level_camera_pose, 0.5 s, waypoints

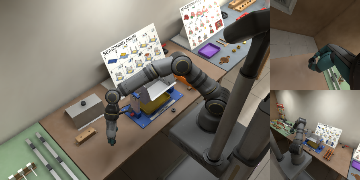R -107 1000 640, -1 100 0, -16 0 -99, 8, tips 13 24 104, 14 54 105, 6 36 55. Base. Camera 1116, -1 72 69, 100 1 0
R473750410499600500484500401008t500500500i500500500m500500500 B500500500

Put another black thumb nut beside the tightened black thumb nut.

R491730443500600500511500401000t501513496i502487496m500501498 B500501500
